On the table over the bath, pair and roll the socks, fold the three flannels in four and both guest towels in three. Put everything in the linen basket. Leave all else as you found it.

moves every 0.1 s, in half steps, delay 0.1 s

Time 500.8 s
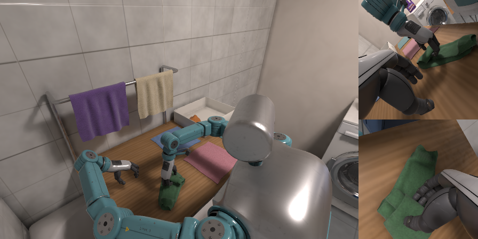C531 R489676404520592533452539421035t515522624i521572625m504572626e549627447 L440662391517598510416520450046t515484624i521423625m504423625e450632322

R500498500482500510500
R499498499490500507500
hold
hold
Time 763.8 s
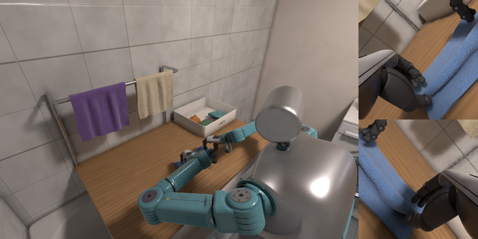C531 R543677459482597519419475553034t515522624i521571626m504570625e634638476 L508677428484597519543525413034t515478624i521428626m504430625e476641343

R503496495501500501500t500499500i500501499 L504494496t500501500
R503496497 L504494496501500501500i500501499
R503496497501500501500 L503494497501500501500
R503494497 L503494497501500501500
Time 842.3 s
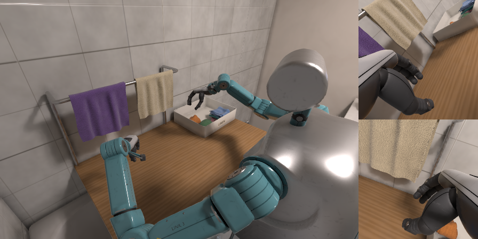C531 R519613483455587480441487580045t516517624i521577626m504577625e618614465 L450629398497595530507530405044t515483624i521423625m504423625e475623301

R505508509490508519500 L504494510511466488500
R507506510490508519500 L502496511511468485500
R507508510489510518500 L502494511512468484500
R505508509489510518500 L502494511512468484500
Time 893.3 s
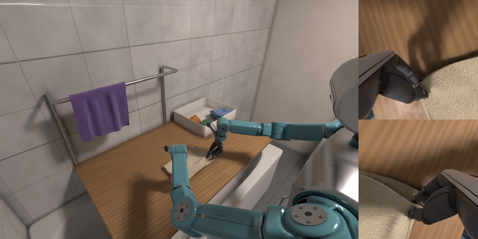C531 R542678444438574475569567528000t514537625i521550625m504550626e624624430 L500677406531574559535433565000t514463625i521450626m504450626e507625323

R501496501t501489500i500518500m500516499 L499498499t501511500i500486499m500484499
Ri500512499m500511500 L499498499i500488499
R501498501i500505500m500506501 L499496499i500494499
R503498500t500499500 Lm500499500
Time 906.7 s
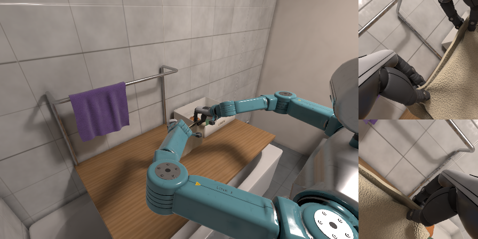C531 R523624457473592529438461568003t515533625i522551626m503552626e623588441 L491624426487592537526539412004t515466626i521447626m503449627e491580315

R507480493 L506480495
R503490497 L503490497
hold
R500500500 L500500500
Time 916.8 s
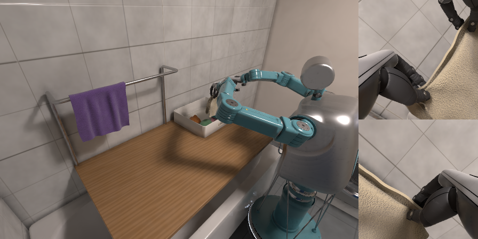C531 R590620565472591530438459567003t515533625i522551626m503552626e687601558 L558619534486592538526540412004t515466626i521447626m503449627e553592424

Re491522508 L500500500e493522504
Re491520508 Le493522504
Re491520508 Le494522505
R500502500e491520508 Le494522505
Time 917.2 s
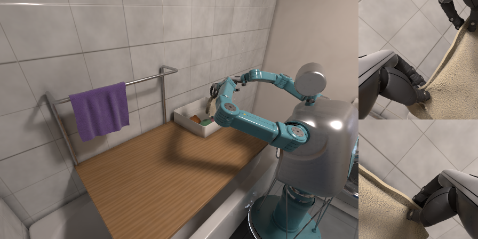C531 R590620565472591530438459567003t515533625i522551626m503552626e685606560 L558620534486592538527540412004t515466626i521447626m503449627e551597425

R500502500e491520508 L500500500e494522505
Re490518507 Le494520505
Re493512504 Le496514504
R500500500e494508503 L500500500e497510503
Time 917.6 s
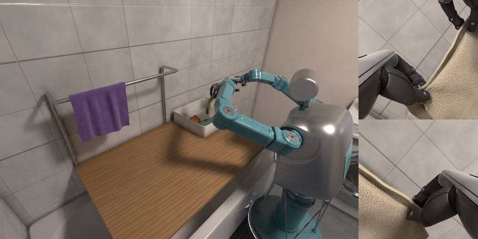C531 R590620565472591529438460567003t515533625i522551626m503552626e683609561 L558620534486592537526540412004t515466626i521447626m503449627e550601426

Re497508503 L500502500e499508501
Le499506501
hold
hold
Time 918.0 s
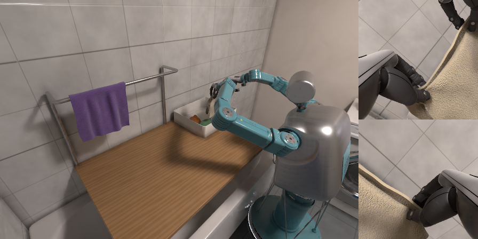C531 R590620565472591530438459567003t515533625i522551626m503552626e682611562 L558620534486592537526540412004t515466626i521447626m503449627e550602426

hold
hold
hold
hold
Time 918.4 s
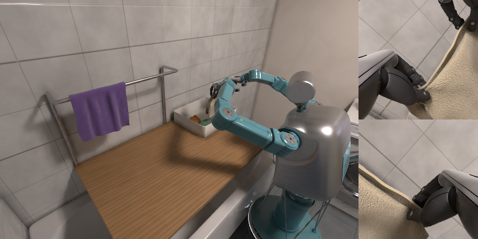C531 R590620565472591530438459567003t515533625i522551626m503552626e682611562 L558620534486592538526540412004t515466626i521447626m503449627e550602426

hold
R494502508501500501500 L494500508501500501500
R488502516503500503500 L488502516503500503500
R480502526505500503500 L479502524504500504500
R474500531507500505500 L473502530505500506500
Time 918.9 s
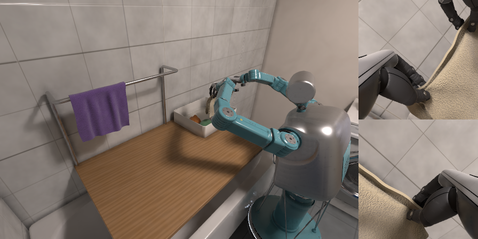C531 R588620568471591531439458567003t515533625i522551626m503552626e682611562 L556620536484591539526541413004t515466626i521447626m503448627e550603428

R473502532505500506500 L471502534508500506500
R473504535507500507500 L470504535508500506500
R471506537508500506500e493508498 L470504535507500507500
R470504535508502506500e488504495 L470504535507500507500
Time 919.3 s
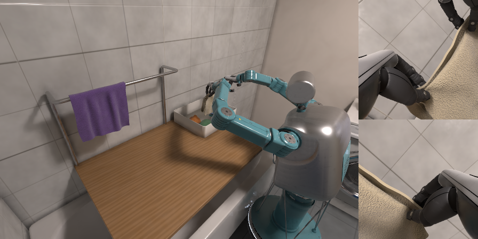C531 R582621575468588535441452565003t515533625i522551626m503552626e679613561 L550620544481588543524547415003t515466626i521447626m503448627e551605433

R470504535507502507500e488506495 L470504535508500506500
R470506535507500507500 L468506534508500506500
R470506535508500506500 L467506535507500507500
R470506535509500508500 L470506535507500507500
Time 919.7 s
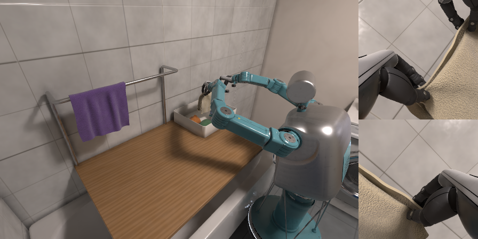C531 R575622583464585540443447563003t515533625i522551626m503552627e676615560 L543621552477585547521552417003t516466626i521447626m503448627e552608438

R470506535507500507500 L470508535508500506500
R470510535507500507500 L470508535508500506500
R470510535508500506500 L468510534507500505500
R470512532508500506500 L468512534507500507500
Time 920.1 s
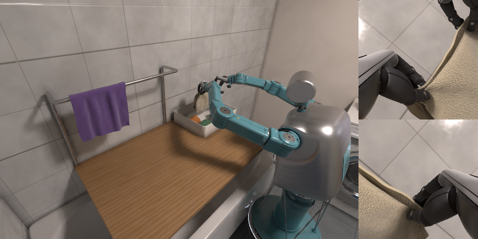C531 R568623591460581544446441560003t515533625i522551626m503552627e671618558 L536623559473581551519557420003t516466625i521447626m503448627e554611444

R470514532507500507500 L470516532507500507500e511512528
R470518532507500507500 L470516532508498506500e513512529
R473520532507500507500 L470518532508498506500
R474522531508500506500 L471522531508500506500
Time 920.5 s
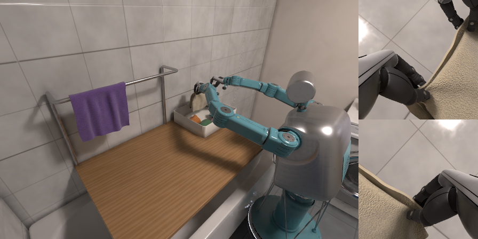C531 R562626598457577548449436557003t515534625i522551626m503552627e666622556 L530626567469578555516561423003t516466625i521447626m503448627e556614451

R476528530507500505500 L474528528505500506500
R479534524504500504500e481516488 L479534524504500504500
R482538522504500504500e484518488 L483538523504500504500
R485540519505500506500e485522489 L485542522505500503500
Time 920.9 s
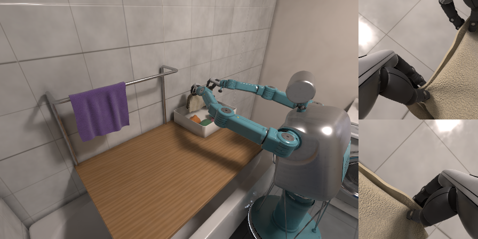C531 R557633604454573551451432554003t515534625i522551626m503552627e662625553 L525632573467574558514565425003t516466625i521447626m503448627e560620457

R488544519 L485542519504500504500
R489544518 L488542516
R492540515501500501500 L491540516
R495532512 L492534512
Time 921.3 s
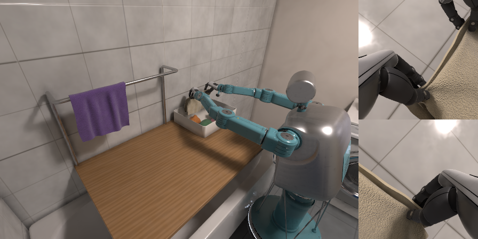C531 R554642608453571552452430553003t515534625i522551626m503552627e659630550 L522641577465572560512566426003t516466625i521447626m503448627e564625462

R498526510 L497526508
R497518505 L497518505
hold
R500504500
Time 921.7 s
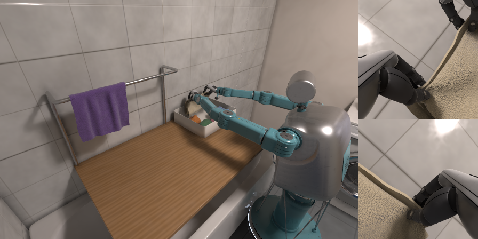C531 R553647610452571552452429553003t515534625i522551626m503552627e657632549 L521647578465572560512567426003t516466625i521447626m503448627e566627465

L501498501
hold
hold
hold
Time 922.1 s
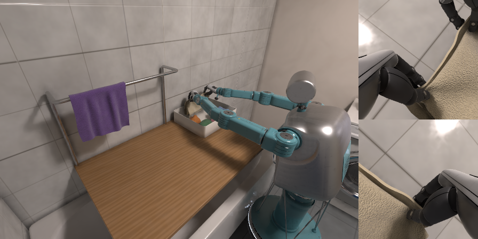C531 R553647610452571552453429553003t515534625i522551626m503552627e657632549 L521647579465572560512567426003t516466625i521447626m503448627e566627465

L500500500
R500498500
hold
R501498499
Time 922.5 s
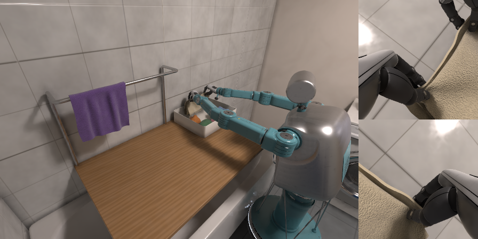C531 R553647610452571552453429553003t515534625i522551626m503552627e657632549 L521647579465572560512567426003t516466625i521447626m503448627e566627465

hold
R501500501
hold
hold
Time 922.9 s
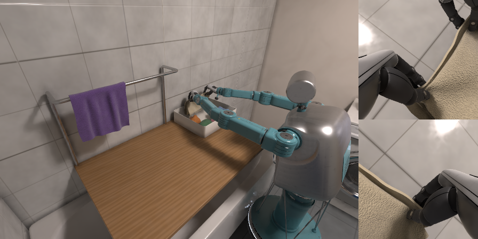C531 R553647610452571552453429553003t515534625i522551626m503552627e658632549 L521647579465572560512567426003t516466625i521447626m503448627e566627465

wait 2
R503506497499500499500 L501508499499500499500
R506514497497500497500 L506516497497500497500
R510522496495500494500 L510522493496500496500
R513526491493500493500 L513524491493500493500
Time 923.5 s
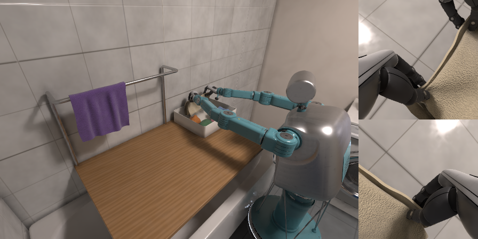C531 R554649609454572551451431554003t515534625i522551626m503552627e659633550 L522649578466574559513565425003t516466625i521447626m503448627e565628464

R518524487489500491500 L516526485491500490500
R519524483487500488500 L519526483487500488500
R521522481487500488500 L520522480487500488500
R521520479487500488500 L522520480487500488500
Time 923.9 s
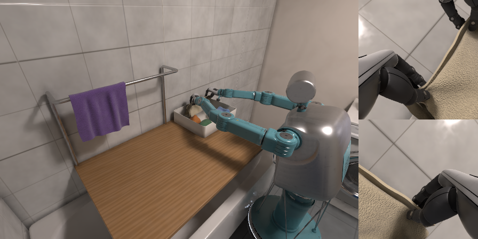C531 R558654606459579545447439559003t515533625i522551626m503552626e663634554 L526655575472580553518558421003t516466626i521447626m503448627e561628460

R521520481485500486500 L521520479485500486500e488486487
R520522480484500485500 L520522480484500485500
R518522481484500485500e507486507 L520522480484500485500
R518522481483500483500e504486504 L520524480483500483500
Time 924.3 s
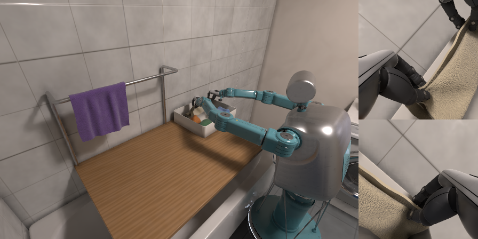C531 R563659601468588536441452565003t515533625i522551626m503552626e665633556 L530659570480588543524547415003t516466626i521447626m503449627e559626458

R518522481483500483500 L518522481483500483500
R517522480481500485500 L515522481481500485500
R517526483481500482500 L515528481480500483500
R514528485480500480500 L515530484480500480500
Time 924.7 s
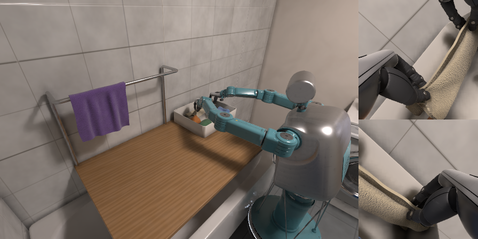C531 R567665597478595524436468570003t515533625i522550626m504551626e665632555 L535665565491595531528532410003t516467626i521447626m503449626e560626458

R514528485480500480500 L514528485480500480500
R514528485478500482500 L512528487478500482500
R511528488480500483500 L511526488480500483500
R510524491483500483500 L509524489483500483500
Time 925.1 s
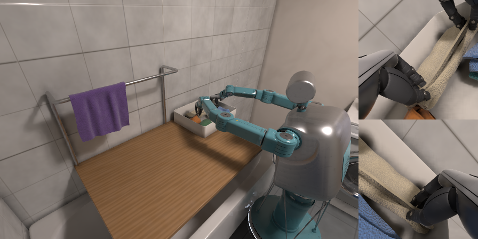C531 R570671593492599509433488574003t515532625i522550625m504551626e661631553 L538671562505599516532514406003t515467626i521448626m503450626e564628463

R506518492488500487500 L506520492487500488500
R504512496492500491500t501516495 L506514495491500492500
R503506497
hold
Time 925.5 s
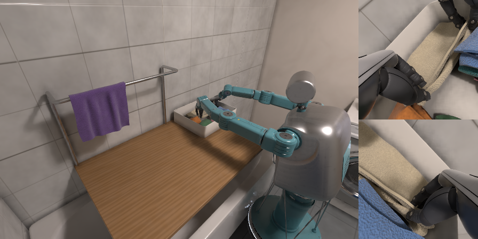C531 R572675591500600500433500574003t515532626i522549625m504550625e658631550 L540675560513599508532503405003t515467626i521448626m503450626e567629467

hold
hold
Rt501514496i499495498m501498499 Lt501485495i500505497m501503498
R500500503499500499500t500504498i500506501m500507500 L500500500499500499500t500495498i500495500m501493500
Rt500493499i500519502m500514500 Lt500507499i500482501m501486500
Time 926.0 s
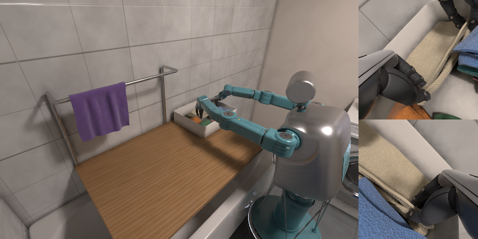C531 R572675591500600500433500574004t515532625i521551626m504553625e657631549 L540675560513599507532503405005t516467626i521446626m503448626e568629467

R500498500t500489499i500520501m500518500 Lt499512499i500481500m501483500
Rt500488500i499517499m500516500 Lt499513499i500485499m500483499
Rt500494500i500508499m500509500 Lt500507499i500494499m500490499
R500500500499500499500i500503499 L500498500t500502500m500496500
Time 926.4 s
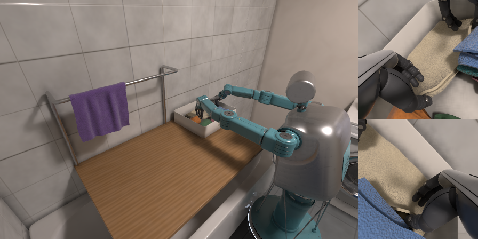C531 R572675591501600500433501574035t515522624i521572626m504572625e657631549 L540675560513599507532502405036t515479624i521428625m504428625e568629467

L500498500499500499500
hold
hold
hold
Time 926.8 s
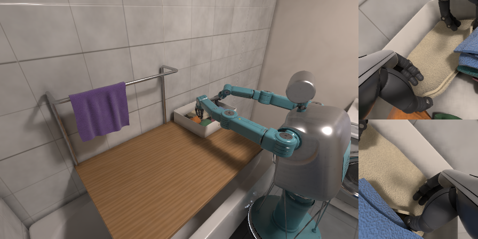C531 R572675591501600499433502574036t515521624i521572625m504573625e657631549 L540675560514599506532501405036t515479625i521428625m504427625e569629468

R499488499 L500488500
R500474500501500501500 L500476500501500501500
R501460499503500503500 L501462499503500503500
R502454496503500503500 L502454496503500503500
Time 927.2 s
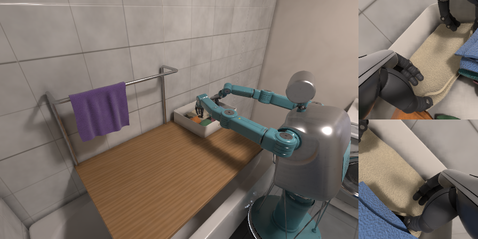C531 R572670591500600500433500574036t515521625i521572625m504573625e657629549 L540670560513599507532503405036t515479625i521428625m504427625e568627467

R505450493 L503448492503500503500
R506446489501500501500 L505446488
R508448485503500503500e516472512 L507448483501500501500e477464472
R511450479 L511450479
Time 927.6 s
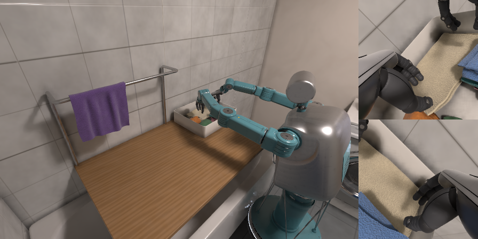C531 R573659589498600502433497574036t515521625i521572625m504573625e660624551 L541659558511599509532505405036t515479625i521428625m504427625e563620462

R514452474 L513452475501500501500
R516454473500500500500 L516454473
R517458471 L519458470
R521460470499500499500 L520460469500500497500
